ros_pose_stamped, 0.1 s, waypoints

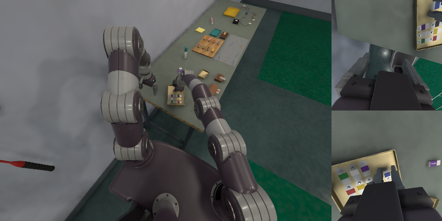R 578 241 27, 23 36 -90, 88 32 35, 25. L 418 362 118, 0 0 -100, 0 -100 0, 94. Camera 3 33 745, 45 23 -86, 45 -89 0
right_pose: {position: {x: 0.5781, y: 0.2406, z: 0.0274}, orientation: {x: -0.539, y: -0.813, z: -0.220, w: 0.004}}
right_gripper: {position: 0.0254}
left_pose: {position: {x: 0.4181, y: 0.3621, z: 0.1179}, orientation: {x: 1.000, y: 0.000, z: -0.001, w: 0.001}}
left_gripper: {position: 0.0940}

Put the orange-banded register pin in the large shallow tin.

right_pose: {position: {x: 0.5887, y: 0.2198, z: 0.0505}, orientation: {x: -0.611, y: -0.762, z: -0.214, w: 0.005}}
left_pose: {position: {x: 0.4176, y: 0.3618, z: 0.1180}, orientation: {x: 1.000, y: 0.000, z: -0.001, w: 0.000}}
